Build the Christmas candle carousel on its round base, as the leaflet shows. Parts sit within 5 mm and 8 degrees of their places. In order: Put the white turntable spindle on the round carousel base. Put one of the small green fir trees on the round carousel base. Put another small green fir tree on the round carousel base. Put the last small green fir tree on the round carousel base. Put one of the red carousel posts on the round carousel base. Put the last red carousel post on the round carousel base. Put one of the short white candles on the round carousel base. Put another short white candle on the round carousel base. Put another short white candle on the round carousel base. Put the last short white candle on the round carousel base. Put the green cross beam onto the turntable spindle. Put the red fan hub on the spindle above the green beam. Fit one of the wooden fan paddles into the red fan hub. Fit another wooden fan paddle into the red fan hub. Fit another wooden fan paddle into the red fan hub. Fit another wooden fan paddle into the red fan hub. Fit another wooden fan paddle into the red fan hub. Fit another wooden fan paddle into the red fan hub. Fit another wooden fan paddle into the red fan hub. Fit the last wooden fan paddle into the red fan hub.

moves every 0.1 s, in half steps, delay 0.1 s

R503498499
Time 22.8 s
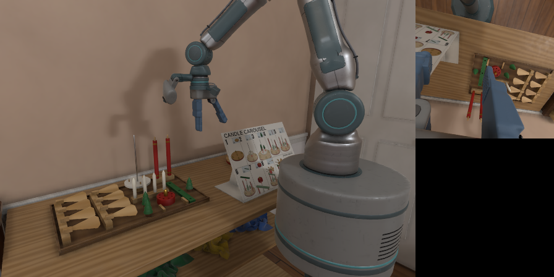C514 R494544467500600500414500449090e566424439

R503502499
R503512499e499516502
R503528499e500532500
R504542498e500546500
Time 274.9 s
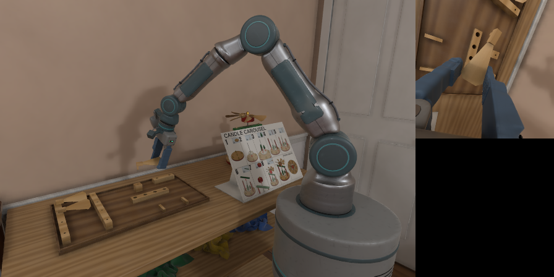C514 R450580494465592517444464575044e546466451

R594462574501512498500
R596460575501512498500
R594460575503512499500
R595462575503512499500
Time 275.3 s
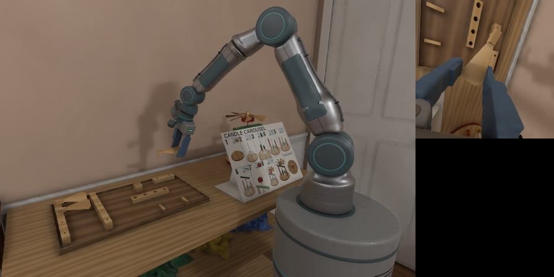C514 R469572509466592520449464578044e559460453

R594464574502512496500
R595462574502510496500
R595462576501510498500
R596462575503512499500
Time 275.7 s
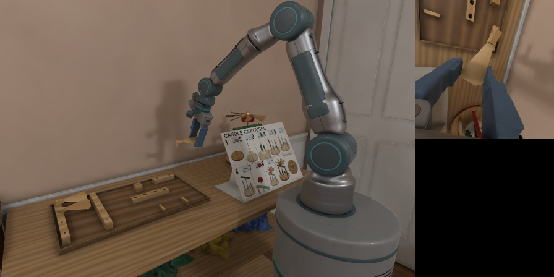C514 R487565524469592523455464582044e569457453

R594464574501512498500
R595462574503512497500
R594462575501512496500
R595462574503512497500
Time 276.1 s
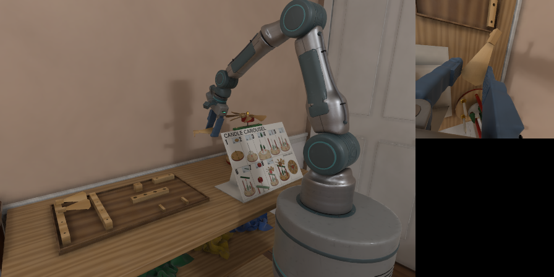C514 R506558539471592526461464585044e576456454

R594462575502510499500
R595462575502510499500
R594462575500512498500
R593464573500512498500
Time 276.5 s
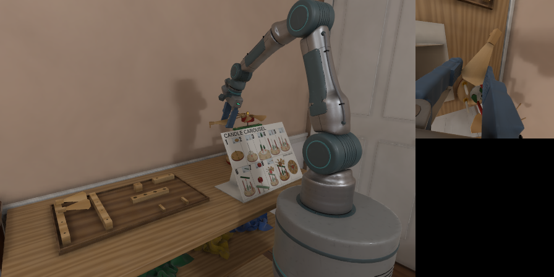C514 R525551554474592528467464587044e581456457

R594464573502512498500
R595464573503512496500
R594464573503512496500
R593464573500510498500
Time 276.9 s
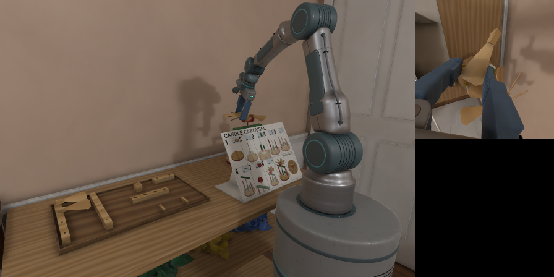C514 R544544569477592531473464589044e585457463

R592462573502510498500
R593462573502510498500
R593464572502512498500
R592466572502512498500
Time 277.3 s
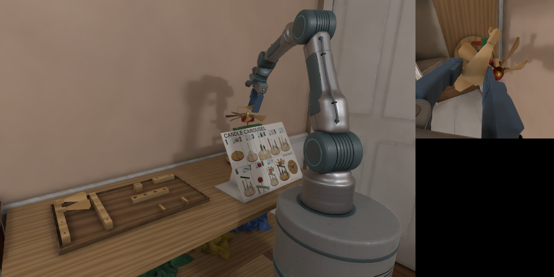C514 R563537584480592532479464591044e589461472

R589482570502512498500
R583510564502510498500
R562538548502508498500
R530554524
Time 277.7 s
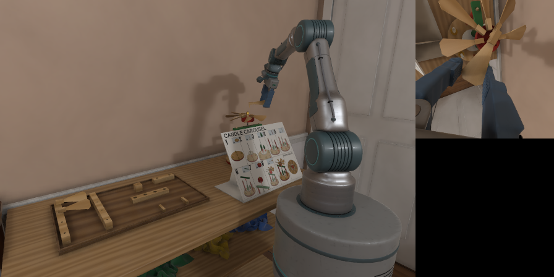C514 R581536598483593534486464592044e593466482

R506546502
R498524494
hold
hold
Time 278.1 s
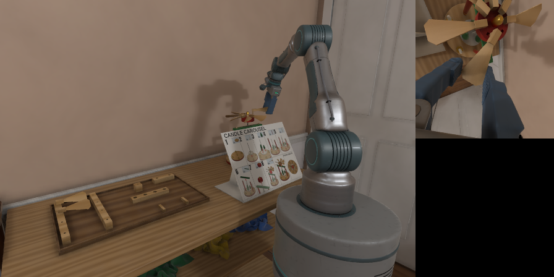C514 R583544599484592535487463592044e594467484

hold
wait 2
R498496494
R496496494
R496496494
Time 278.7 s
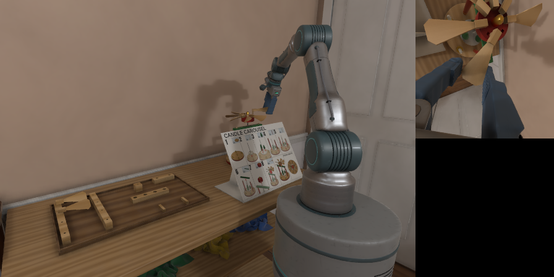C514 R583544599484592535487463592044e594467483

hold
hold
hold
R498500496500502498500
R496502494500502494500
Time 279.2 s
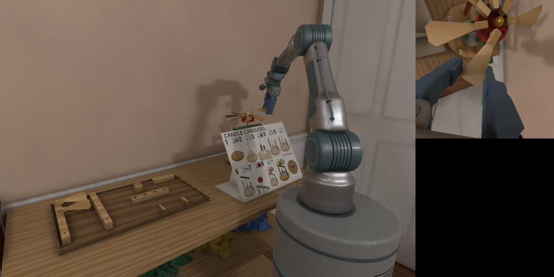C514 R582544599485592535487463592044e593467483

R496504494502502494500
R496502494502502494500
hold
hold
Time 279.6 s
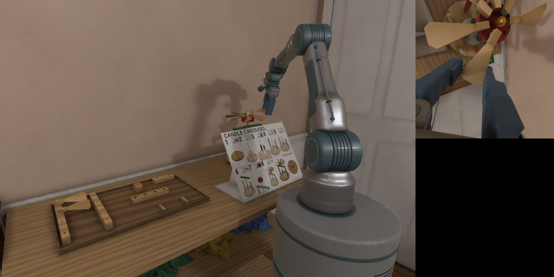C514 R582545599489593535487463592044e592466483

hold
R500498498
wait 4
R500498498
R502500500498500500500
R502502500
